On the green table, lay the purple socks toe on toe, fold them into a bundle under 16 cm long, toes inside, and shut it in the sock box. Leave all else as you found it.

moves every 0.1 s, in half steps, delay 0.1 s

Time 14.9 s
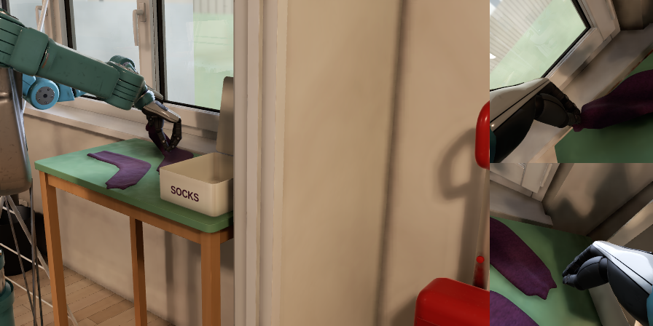C516 R444607656500600500600500499000t514542624i522551626m504550625e427551583 L422607736500600500429500430000t513462626i520449626m504451626e348570677

Rt501503499i499497499m501500500
R499504503i499498499
R497522508500498500500t500497500i500503500m500505500e490498508
R495540515500496500500t500487501i501515502m499513501e483498516
R496546517500494500500t500482501i501512500m500517501e477502518
R496544517t500484500i500514500m500514500
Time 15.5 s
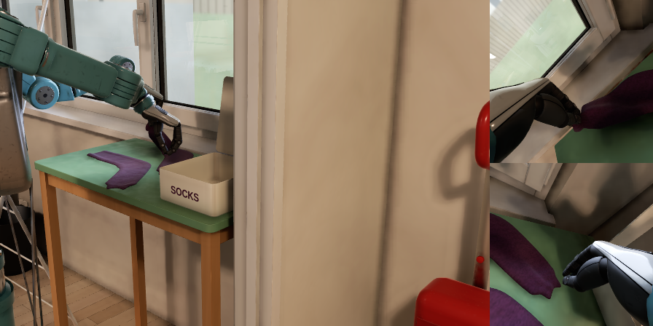C516 R444612658500600500600500501008t514536624i522560627m504558625e423551586 L422607736500600500429500430000t513462626i520449626m504451626e348570677

R497540514500496500500i499508499
R496536512502496499500t500497500m500504500
R497532508t501500500
R499526503
R500522500
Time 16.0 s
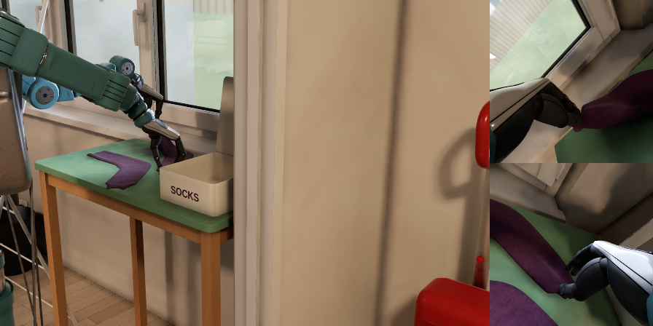C516 R443622661500600500600500504031t515524624i521570626m504569625e416554589 L422607736500600500429500430000t513462626i520449626m504451626e348570677

R500518500i500499500
R500510500
hold
hold
Rt500503500i500496500m500497500
Rt500505500i500494500m500495500
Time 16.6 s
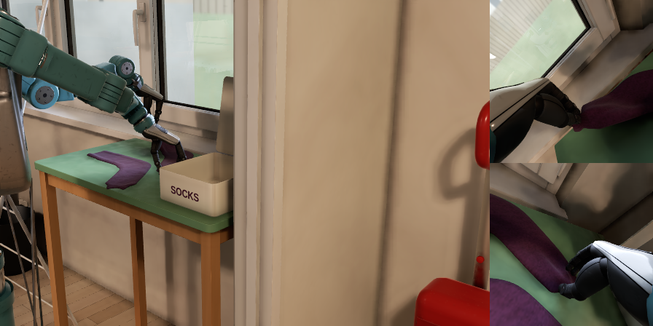C516 R443624661501600500600499504030t515524624i521569626m504569625e415555590 L422607736500600500429500430000t513462626i520449626m504451626e348570677

hold
Rt500505500i500494500m500495500
Rt500504500i500494500m500495500
Rt500504500i500494500m500495500
Rt500504500i500493500m500495500
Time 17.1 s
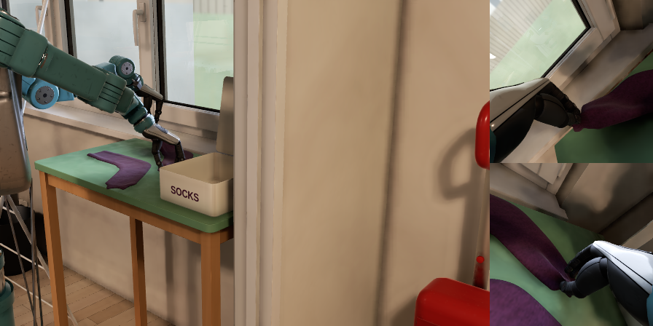C516 R443624661501600501600499504016t515531624i521561626m504561625e415555590 L422607736500600500429500430000t513462626i520449626m504451626e348570677

Rt500504500i500493499m500495500
Rt500505500i500493499m500495500
Rt500505500i500494500m500495500
R499508498t500505500i500495500m500495500
Rt500506500i500494499m500495500
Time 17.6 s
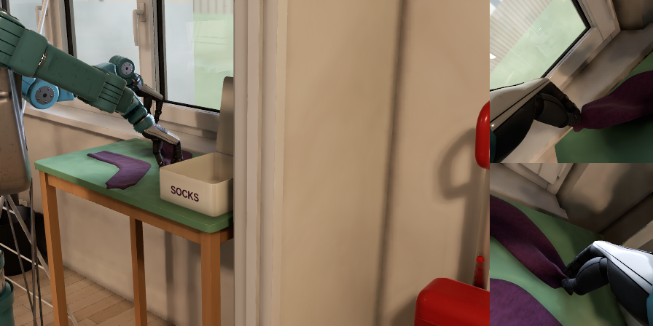C516 R443624661500600501600499504002t515536625i521552626m504554625e415555590 L422606736500600500429500430000t513462626i520449626m504451626e348570677

Rt500506499i500495498m500495500
R499508498498500501500t500502500m500495500
Rt500507498i499495498m500498499
Rt501513496i499492497m500498498
Rt501518494i498489496m500496497
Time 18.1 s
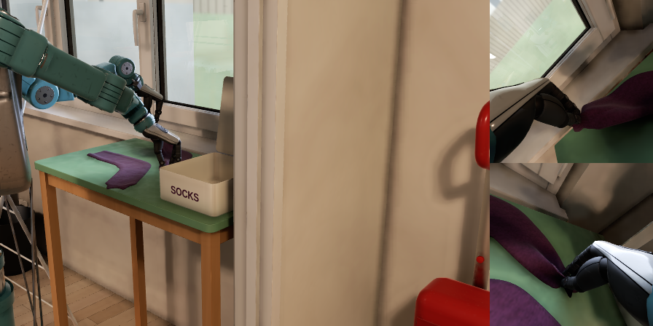C516 R443624662500600500600500504000t515536625i522551626m504551626e415554590 L422607736500600500429500430000t513462626i520449626m504451626e348570677

hold
R501504497
R501490497
R501472497
R500454496500502500500
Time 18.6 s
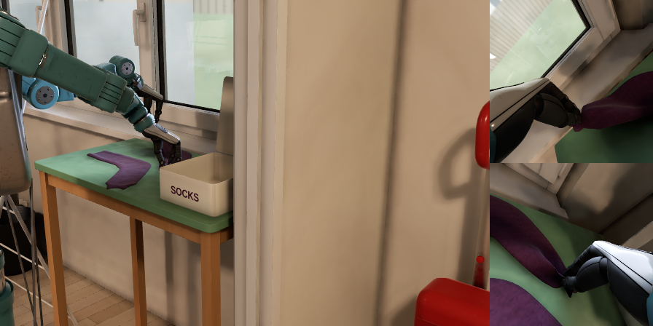C516 R443623661500600500600500504000t514537625i520550625m504551625e417554589 L422607736500600500429500430000t513462626i520449626m504451626e348570677

R501444493500504500500
R504432490500506500500
R504434488500508500500e535472490
R503458490e522480495
hold
